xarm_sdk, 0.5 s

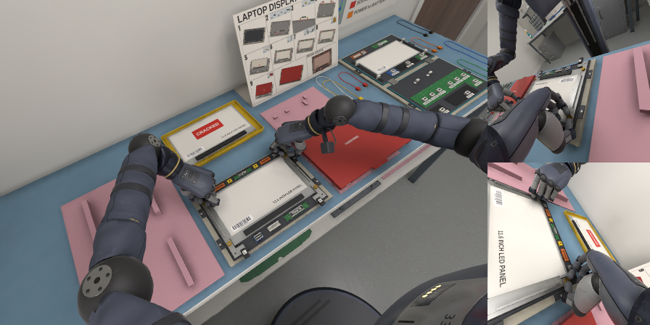R 546 -161 1, 4 4 -100, 74 67 6, 0, tips 16 35 106, 19 56 108, 6 44 63, -10 41 57, -21 41 52. L 552 116 0, -5 -5 -100, 79 62 -7, 0, tips 17 -36 106, 18 -57 108, 7 -44 64, -10 -41 56, -22 -41 51. Base. Camera 216 185 634, 50 -30 -82, -57 -82 -5
right.set_servo_cartesian([546.3, -161.2, 1.1, 176.6, -0.4, 132.5])
right.set_gripper_position(3)
right.move_thumb(16.2, 34.6, 106.4)
right.move_index(18.6, 56.0, 107.6)
right.move_middle(6.3, 43.8, 63.4)
right.move_ring(-10.2, 40.8, 57.2)
right.move_little(-21.5, 40.6, 51.6)
left.set_servo_cartesian([552.4, 116.4, 0.4, -176.2, 0.5, 128.1])
left.set_gripper_position(0)
left.move_thumb(17.0, -35.7, 106.1)
left.move_index(18.4, -56.8, 108.1)
left.move_middle(6.8, -44.3, 63.7)
left.move_ring(-9.5, -41.4, 56.4)
left.move_little(-21.7, -41.3, 51.4)
base.move(0.0, 0.0, 0.0)

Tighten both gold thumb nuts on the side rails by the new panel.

right.set_servo_cartesian([544.6, -161.2, 0.9, 176.0, 0.0, 112.0])
right.set_gripper_position(0)
right.move_thumb(19.2, 45.9, 99.4)
right.move_index(20.6, 46.2, 102.1)
right.move_middle(6.3, 44.8, 62.7)
right.move_ring(-10.0, 43.3, 55.6)
right.move_little(-21.4, 41.5, 50.8)
left.set_servo_cartesian([550.5, 116.4, 0.4, -176.4, 0.0, 108.0])
left.move_thumb(18.6, -46.3, 100.5)
left.move_index(20.5, -45.9, 101.5)
left.move_middle(6.8, -44.4, 63.3)
left.move_ring(-10.5, -43.4, 55.4)
left.move_little(-21.4, -41.4, 50.9)
base.move(-0.1, 0.0, 0.0)
